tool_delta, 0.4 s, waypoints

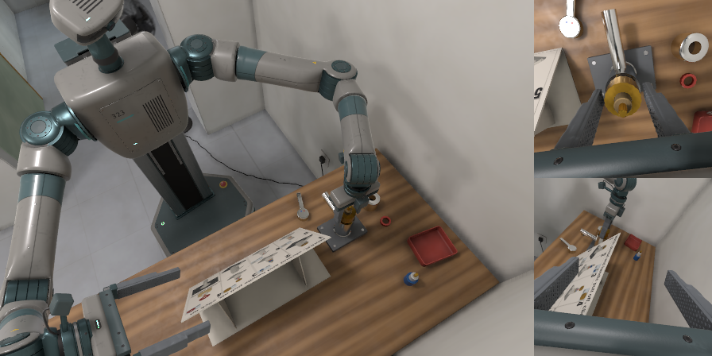R -201 633 116, 78 47 42, 58 -28 -76, 128. L 175 934 416, 0 100 0, 90 0 44, 59. Base. Camera 1078, -7 86 51, 100 8 0

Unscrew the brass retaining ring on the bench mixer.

R500500500500500500500 L500499499500500501460 B500499500
